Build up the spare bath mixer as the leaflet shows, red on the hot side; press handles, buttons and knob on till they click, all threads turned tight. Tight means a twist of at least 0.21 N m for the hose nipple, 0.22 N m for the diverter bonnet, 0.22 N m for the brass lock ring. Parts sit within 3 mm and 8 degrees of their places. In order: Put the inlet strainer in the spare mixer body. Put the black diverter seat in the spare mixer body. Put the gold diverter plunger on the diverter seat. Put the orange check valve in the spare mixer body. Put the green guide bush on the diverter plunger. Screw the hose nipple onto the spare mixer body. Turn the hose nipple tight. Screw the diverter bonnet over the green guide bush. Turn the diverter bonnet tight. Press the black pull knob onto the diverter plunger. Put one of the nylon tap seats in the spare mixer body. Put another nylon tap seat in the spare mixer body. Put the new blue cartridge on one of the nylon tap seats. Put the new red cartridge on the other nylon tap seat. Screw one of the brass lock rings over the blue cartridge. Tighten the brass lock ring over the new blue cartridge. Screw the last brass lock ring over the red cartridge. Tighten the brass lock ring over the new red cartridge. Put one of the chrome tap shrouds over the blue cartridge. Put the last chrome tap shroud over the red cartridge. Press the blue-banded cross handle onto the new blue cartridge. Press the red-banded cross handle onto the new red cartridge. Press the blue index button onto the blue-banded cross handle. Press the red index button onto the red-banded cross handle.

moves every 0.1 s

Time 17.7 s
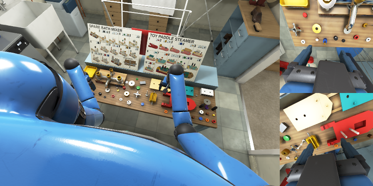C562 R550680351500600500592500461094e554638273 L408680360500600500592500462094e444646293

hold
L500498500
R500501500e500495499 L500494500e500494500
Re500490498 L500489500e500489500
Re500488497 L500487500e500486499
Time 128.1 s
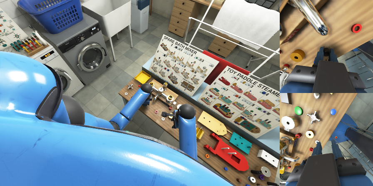C562 R556689297500600500501500400035e557651219 L512711341500600501504501400021e465650277

R486528520500478500500 L510461507
R484533524500474500500 L518457513
R483534525501473500500 L527460519
R486529521501477500500 L532463522
R490521516500483501500 L534464523
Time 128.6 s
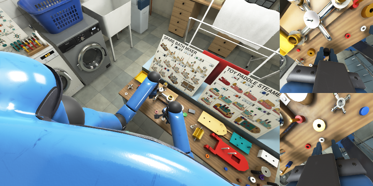C562 R548705308500600500544500410035e557651229 L523690349500600500504500400021e474647288

R494512509500490501500 L536467524
R497504503501496500500 L537471524
R499500500 L532481520
L522495515
L512503509
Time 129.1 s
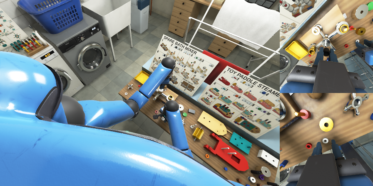C562 R546709311500600500552500415035e556651231 L541678361499600500504500400021e489637303

L504503503
hold
hold
hold
R499507501 L500502499
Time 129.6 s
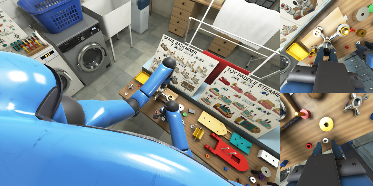C562 R546709311500600500552500415035e556651231 L542679362500600500504500400021e490637303

R499514502 L500505498
R499515502 L500507498
R499513501 L500507500
R500508500 L500507500
L500507500
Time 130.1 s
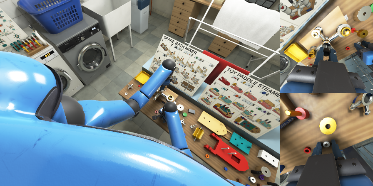C562 R545715311500600500552500415035e556651232 L542682361500600500504500400021e489637303

L500507499
L500507499
L500508500
L499510500
L499512500
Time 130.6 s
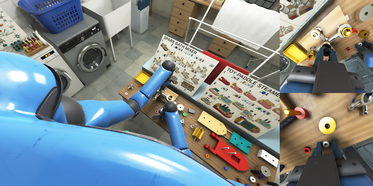C562 R546715312500600501552501415035e556651233 L542684362500600501504501400021e490638303

L500513500
L500514499
L500513499
L499509499
L499506499
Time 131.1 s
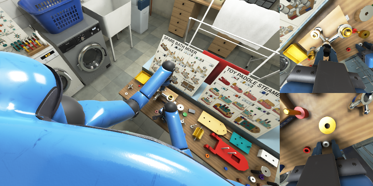C562 R546715312500600500552500415035e557651233 L542685362501600501504501400021e490638303

L499505499
hold
hold
L500502500
L500499499
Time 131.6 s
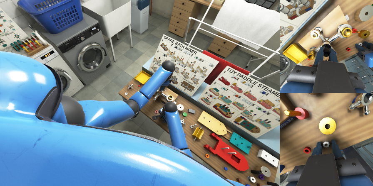C562 R546715312500600500552500415035e556651232 L542685362500600501504501400021e489638303

hold
L500500499
hold
hold
hold
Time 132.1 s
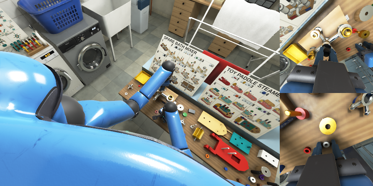C562 R546715312500600500552500415035e556651232 L542685361500600501504501400021e489638302

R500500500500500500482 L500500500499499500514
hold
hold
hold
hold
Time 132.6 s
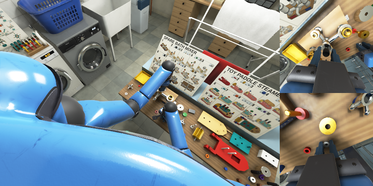C562 R546715312500600500552500415021e556651232 L542685361500600500505500400035e489638303

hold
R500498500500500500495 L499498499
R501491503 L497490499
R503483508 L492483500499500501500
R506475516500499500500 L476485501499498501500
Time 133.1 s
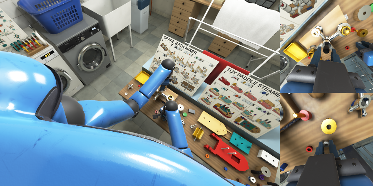C562 R546711313500600500552501415021e556651234 L540681361500600499505499400035e489638303

R509470524499498500500 L459493502500495500500
R510467529499497500500 L451507503500494500500
R511466532500497500500 L451518503499495500500
R512467533500497500500 L452523502500495500500
R513470533500497500500 L453523502500494500500
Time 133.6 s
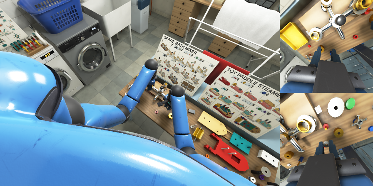C562 R552694329499600500557501418021e556648250 L515685362500600499514499401035e475644296

R515482535500497499500 L454523502500495501500
R515494537500497499500 L454524502500495501500
R512500530500498500500 L454524502500495500500
R508502521501498500500 L453524502500495500500
R504502510 L454523502501495501500
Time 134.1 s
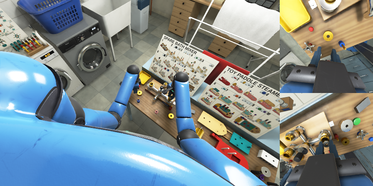C562 R559690346499600500561500421021e558641266 L489699363501600498524498403035e464648288

L456521501501495501500
L465516500500496501500
L477511500500497501500
L489506501
hold
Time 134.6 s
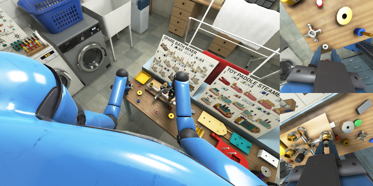C562 R559690347500600500561500421021e558641267 L473707364500600499531499405035e461649286

L500500500500500500500
hold
L500500500
R500502500 L500508501
R500504502 L499516502501499500500
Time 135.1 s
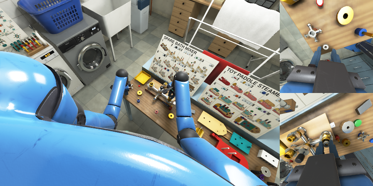C562 R559690347500600500561500421021e558641267 L473708364500600499531499405035e460649286

R500504502 L499518502
R500503501 L500517501
R500503500 L500510500
R500504499
hold
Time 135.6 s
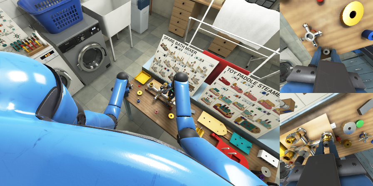C562 R559692347500600500561500421021e558641267 L473715365500600500531500405035e460649286

hold
hold
hold
R500500500500500500511 L500500500500500500482
hold
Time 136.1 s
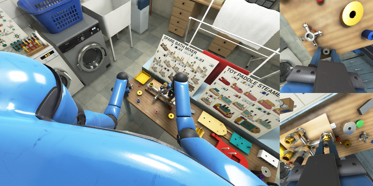C562 R559693347500600500561500421021e558641267 L473715365500600500531500405035e460649286

hold
hold
hold
hold
R500496499 L500494500500500500495
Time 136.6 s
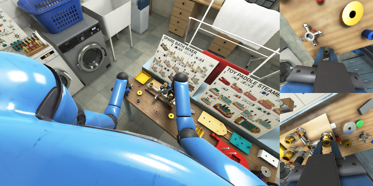C562 R559693347500600500561500421032e558641267 L473715365500600500531500405021e460649286

R500490497 L501484500
R500488488 L507473501
R500490475 L516465503
R500493465 L528465506
R500495462 L539472508
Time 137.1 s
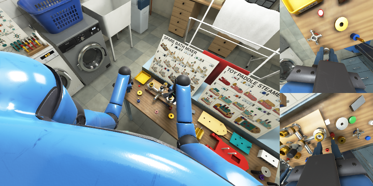C562 R559687337500600501561501421032e558645258 L480701366500600500531500405021e462648288

R500496467 L546478510
R500498477 L548480511
R500499487 L547480511
L546480510
L546485510
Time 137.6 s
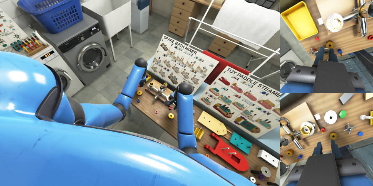C562 R559686326500600501561501421032e557648249 L503690372499600500531500405021e473643301

L546493510
L541501509
L530506506
L517506503
L506503501
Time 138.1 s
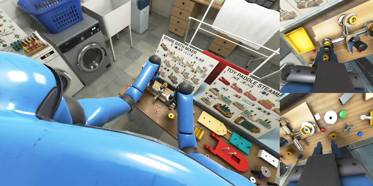C562 R559686326500600500561500421032e557648249 L524689376499600499531500405021e483637308

hold
hold
hold
L499502498
L499504497
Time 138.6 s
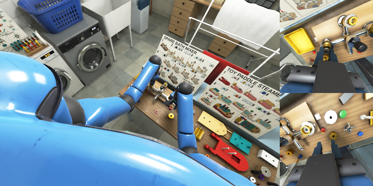C562 R559686327500600500561500421032e558648249 L525690376500600500531500405021e483637308

L499504498
L500503499
L500503500
L500504500
hold
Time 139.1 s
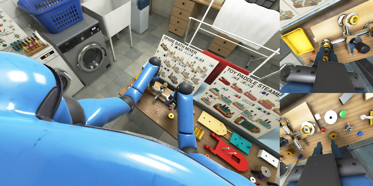C562 R559686327500600500561500421032e557648249 L524692376500600500531500405021e483637308

hold
hold
R500500499500500500503 L500500500500501500511
hold
R500499500
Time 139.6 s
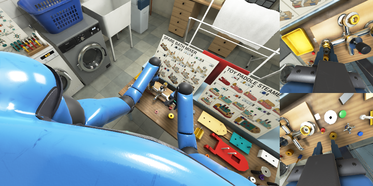C562 R559686326500600500561500421033e557648249 L524692376500600500531500405022e483637308

hold
hold
hold
R495501501 L496496499
R486503505500498500500 L491489499
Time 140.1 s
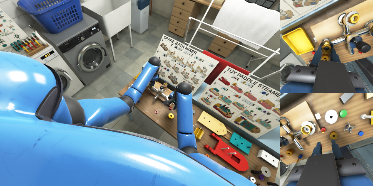C562 R557687327500600500561500421035e557648249 L523691375500600500531500405032e482638308

R474504509500495500500 L479488500
R463506512500492500500 L462493500
R456507515500491500500 L451497500
R453508516500491500500 L447498500
R453508517500491500500 L446498500
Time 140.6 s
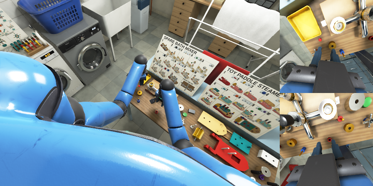C562 R535691334500600500573500431035e552646256 L500688375500600500531500405032e473642303

R454508516500491501500 L446499499
R454508516500491501500 L446499499
R454508516501491501500 L446498500
R454508516501491501500 L445498500
R455509516500491500500 L445499499
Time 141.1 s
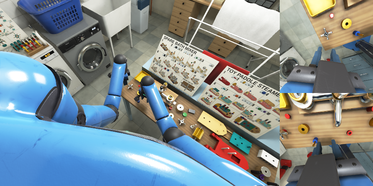C562 R510696343500600500584500445035e541639268 L470687375500600500531500405032e462645298

R461508514500492500500 L445499499
R472505510501495501500 L446498500
R484503505501497501500 L454498500
R494501502 L466498500
L480499500
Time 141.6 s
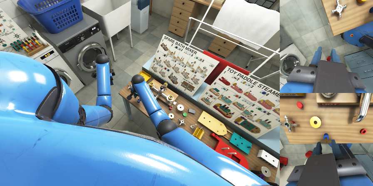C562 R499698347500600500587500451035e534633275 L447687375501600500530499405032e455646297

L492499500
hold
hold
hold
R500508501
R500517502500499500500
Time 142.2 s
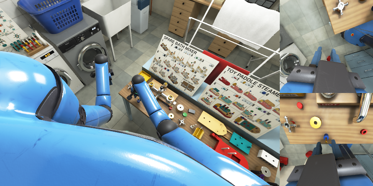C562 R499700347500600500587500451035e533633275 L444686375500600500531500405032e454646298

R500522501
R500523501
R500522500
R500518500
R500509500
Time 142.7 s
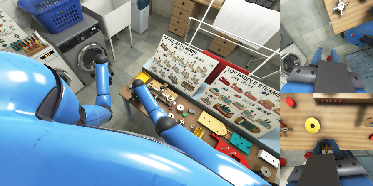C562 R499712348500600500588500452035e532630278 L444686375500600500531500405032e454646297

R500502500
hold
hold
R500500499500500500482
hold
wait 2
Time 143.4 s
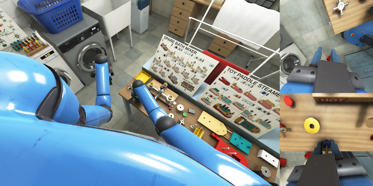C562 R499712347500600500588500452024e532630278 L444686375500600500531500405032e454646298

R500499500
hold
R501498500
R505490500500500500495
R511480500
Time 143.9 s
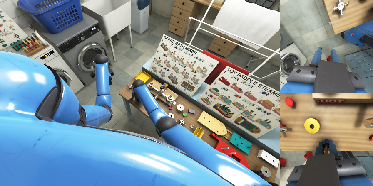C562 R499711347500600500588500452021e533631277 L444686375500600500531500405032e454646298

R522471499
R533466498
R540466498
R544469499499501500500
R547474499
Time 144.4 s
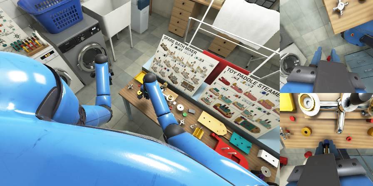C562 R515695347499600500588501452021e543638271 L444686375500600500531500405032e454646298

R549479499
R552485499
R553489499500501499500
R553494498
R551498499
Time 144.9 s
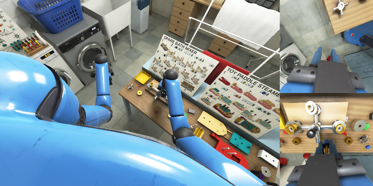C562 R543685347499600500587501451021e553640268 L444686375500600500531500405032e454646298

R540502499
R527504499
R514503500
R504500500
hold
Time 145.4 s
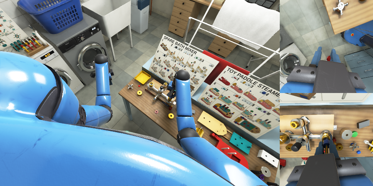C562 R559687347499600500587501451021e558641268 L444686375500600500531500405032e454646298

hold
R499502500
R499505501
R499507501
R500507501
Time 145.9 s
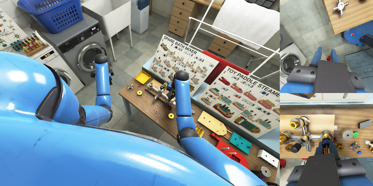C562 R559688347499600500587500451021e558641268 L444686375500600500531500405032e454646298

R500506500
R500506499
R499507499
R499505500
hold
